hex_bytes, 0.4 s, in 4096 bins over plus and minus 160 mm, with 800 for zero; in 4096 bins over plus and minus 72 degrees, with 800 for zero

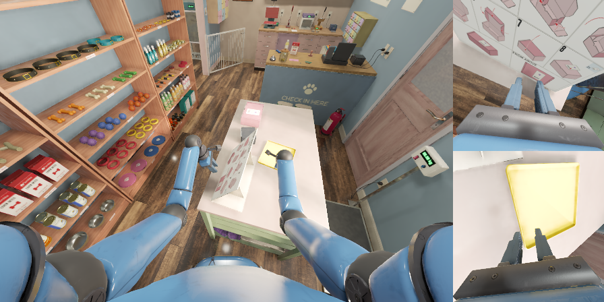R 336 793 553, 21 89 41, 40 -46 79, 28. L -67 712 473, 39 92 0, -1 0 -100, 28. Base. Head 0 50. Camera 1737, 0 77 64, 100 0 0

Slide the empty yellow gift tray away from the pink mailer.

824834841800800800B2C800800800800800800B26800800800800800
